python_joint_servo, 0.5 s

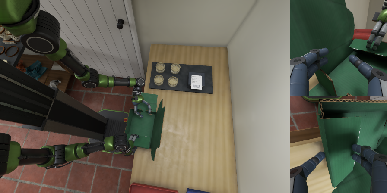R joints -20 -12 105 -22 -91 -66, 409 -105 872, 19 34 -92, -3 94 34, 59, tips 0 -39 145, 12 37 147, -12 37 146. L joints 18 -4 67 72 -105 -34, 448 96 905, 60 -80 -7, -80 -59 -14, 44, tips 0 31 146, 12 -30 147, -12 -30 147. Torso joints 752. Base. Camera 565 -126 1881, -13 33 -93, 99 15 -9
right.servo_j([-0.357, -0.213, 1.840, -0.389, -1.585, -1.155])
right.gripper.move(0.059)
right.move_thumb(0.000, -0.039, 0.145)
right.move_index(0.012, 0.037, 0.147)
right.move_middle(-0.012, 0.037, 0.146)
left.servo_j([0.316, -0.062, 1.172, 1.264, -1.825, -0.593])
left.gripper.move(0.044)
left.move_thumb(0.000, 0.031, 0.146)
left.move_index(0.012, -0.030, 0.147)
left.move_middle(-0.012, -0.030, 0.147)
torso.move(0.752)
base.move(0.000, 0.000, 0.000)

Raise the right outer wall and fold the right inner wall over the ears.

right.servo_j([-0.357, -0.214, 1.836, -0.394, -1.583, -1.154])
right.gripper.move(0.058)
right.move_index(0.012, 0.035, 0.146)
right.move_middle(-0.012, 0.038, 0.146)
left.servo_j([0.313, 0.044, 0.966, 1.222, -1.901, -0.728])
left.move_thumb(0.000, 0.031, 0.145)
left.move_index(0.012, -0.031, 0.147)
left.move_middle(-0.012, -0.031, 0.147)
